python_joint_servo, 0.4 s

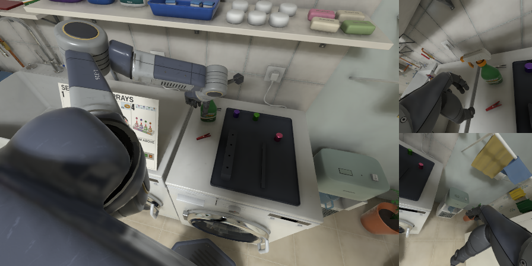R joints 96 49 -58 131 61 -101 10, 344 -342 255, 0 0 -100, 100 0 0, 96, tips 15 -12 123, 21 106 124, 4 106 125, -13 107 122, -28 104 102. L joints 58 98 -106 103 59 -86 114, 481 358 192, 0 1 -100, -43 -90 -1, 42, tips 15 -18 124, 24 -76 125, 6 -75 125, -10 -40 66, -21 -39 60. Torso joints 672. Base. Head 39 52. Camera 91 47 676, 48 39 -79, 63 -78 0
right.servo_j([1.667, 0.858, -1.010, 2.294, 1.073, -1.765, 0.183])
right.gripper.move(0.096)
right.move_thumb(0.015, -0.012, 0.123)
right.move_index(0.021, 0.106, 0.124)
right.move_middle(0.004, 0.106, 0.125)
right.move_ring(-0.013, 0.107, 0.122)
right.move_little(-0.028, 0.104, 0.102)
left.servo_j([1.007, 1.717, -1.854, 1.795, 1.037, -1.509, 1.996])
left.gripper.move(0.042)
left.move_thumb(0.015, -0.018, 0.124)
left.move_index(0.024, -0.076, 0.125)
left.move_middle(0.006, -0.075, 0.125)
left.move_ring(-0.010, -0.040, 0.066)
left.move_little(-0.021, -0.039, 0.060)
torso.move(0.672)
base.move(0.000, 0.000, 0.000)
head.move(0.681, 0.906)

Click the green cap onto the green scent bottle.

right.servo_j([1.661, 0.869, -1.000, 2.294, 1.084, -1.770, 0.191])
left.servo_j([0.843, 1.693, -1.851, 1.817, 1.004, -1.504, 1.983])
torso.move(0.669)
